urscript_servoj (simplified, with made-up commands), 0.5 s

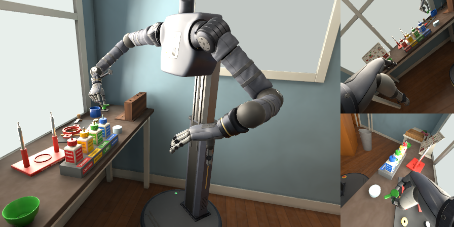R joints 47 82 -86 88 140 -49 -75, 357 -408 952, -27 20 -94, 62 79 -1, 11, tips 15 28 124, 15 64 125, 6 45 62, -10 43 56, -22 42 51. L joints -36 33 46 109 97 -81 -72, 291 431 1015, 18 -19 -97, -65 72 -26, 96, tips 15 12 123, 21 -106 124, 4 -106 125, -13 -107 122, -28 -104 102. Torso joints 873. Base. Camera 667 908 1362, -49 -81 -33, -86 51 4
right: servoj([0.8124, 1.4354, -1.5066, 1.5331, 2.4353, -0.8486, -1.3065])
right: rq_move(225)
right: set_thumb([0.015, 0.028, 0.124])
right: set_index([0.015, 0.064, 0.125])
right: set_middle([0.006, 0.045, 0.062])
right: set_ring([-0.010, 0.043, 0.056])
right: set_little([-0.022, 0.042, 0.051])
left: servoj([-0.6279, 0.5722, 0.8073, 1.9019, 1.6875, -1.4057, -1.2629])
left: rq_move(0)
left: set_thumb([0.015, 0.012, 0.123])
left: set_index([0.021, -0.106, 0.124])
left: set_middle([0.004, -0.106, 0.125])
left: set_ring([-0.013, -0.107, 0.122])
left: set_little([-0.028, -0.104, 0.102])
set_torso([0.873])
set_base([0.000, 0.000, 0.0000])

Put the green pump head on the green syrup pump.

right: servoj([1.0646, 1.3620, -1.6947, 1.8496, 1.9098, -0.4076, -0.3508])
right: rq_move(255)
right: set_thumb([0.016, 0.039, 0.121])
right: set_index([0.017, 0.052, 0.122])
left: servoj([-0.6282, 0.5725, 0.8080, 1.9032, 1.6879, -1.4059, -1.2614])
set_base([0.000, 0.000, 0.0002])
